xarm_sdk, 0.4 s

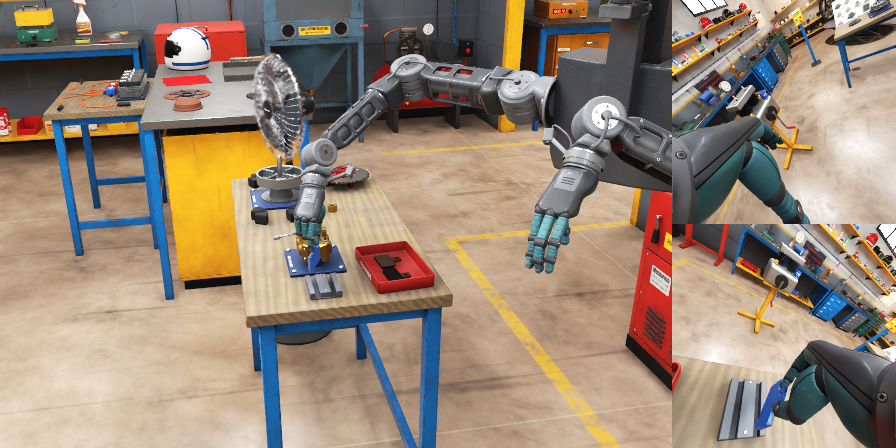R 445 -573 123, -1 -1 -100, 91 41 -1, 9, tips 15 30 124, 16 64 125, 6 44 64, -10 42 57. L 584 86 347, 0 0 -100, -100 0 0, 96, tips 15 12 123, 21 -106 124, 4 -106 125, -13 -107 122. Camera 1613 518 850, -69 -60 -39, -65 76 -2
right.set_servo_cartesian([444.8, -572.7, 123.4, -179.5, 0.4, 114.0])
right.set_gripper_position(76)
right.move_thumb(15.0, 30.3, 124.1)
right.move_index(15.7, 64.1, 125.2)
right.move_middle(6.4, 43.8, 64.0)
right.move_ring(-9.8, 41.7, 56.8)
left.set_servo_cartesian([584.2, 86.3, 347.0, 180.0, 0.0, -90.0])
left.set_gripper_position(850)
left.move_thumb(15.1, 12.0, 123.1)
left.move_index(21.1, -105.7, 124.2)
left.move_middle(4.0, -106.2, 125.3)
left.move_ring(-12.5, -106.9, 121.5)

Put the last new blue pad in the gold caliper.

right.set_servo_cartesian([438.5, -579.5, 143.3, -179.8, 0.5, 96.4])
right.set_gripper_position(0)
right.move_thumb(16.1, 43.3, 120.2)
right.move_index(17.6, 50.3, 121.1)
right.move_middle(6.4, 44.6, 63.3)
right.move_ring(-9.7, 42.4, 56.4)
left.set_servo_cartesian([584.2, 86.4, 347.0, 180.0, 0.0, -90.0])
